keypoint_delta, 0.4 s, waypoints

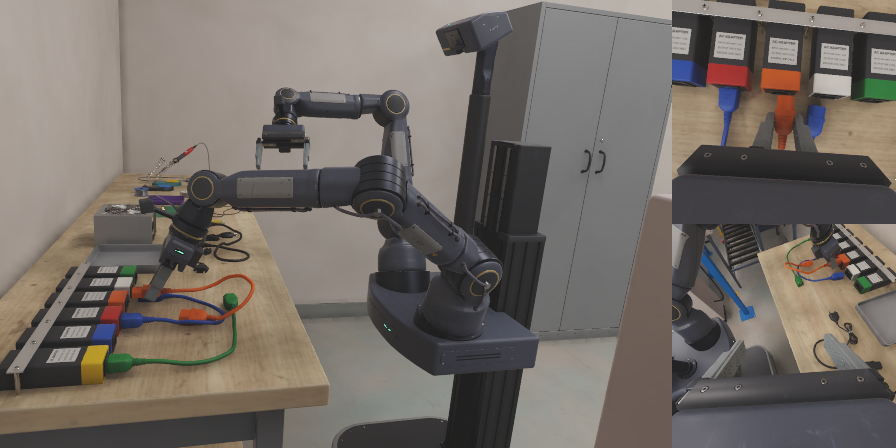R -129 164 1310, 5 68 -73, -100 7 0, 110. L -322 371 904, -45 88 -12, -26 0 97, 25. Camera 411, 2 23 97, 100 -7 0

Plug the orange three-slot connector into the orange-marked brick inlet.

R500500500500500500500500500 L500520490507500476494500525
